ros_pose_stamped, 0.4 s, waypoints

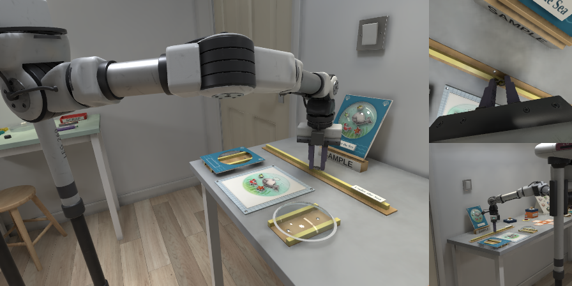R 856 153 28, 1 0 -100, 88 -47 1, 20. Base. Camera 564 -495 357, 0 94 -34, 100 -3 -8
pose: {position: {x: 0.8560, y: 0.1528, z: 0.0282}, orientation: {x: 0.859, y: 0.512, z: 0.002, w: 0.003}}
gripper: {position: 0.0195}
base: {forward: 0.0000, left: 0.0000, turn_left: 0.000}

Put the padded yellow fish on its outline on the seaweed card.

pose: {position: {x: 0.8539, y: 0.1520, z: 0.0392}, orientation: {x: 0.859, y: 0.512, z: 0.003, w: 0.003}}
gripper: {position: 0.0175}
base: {forward: -0.0005, left: 0.0000, turn_left: 0.000}
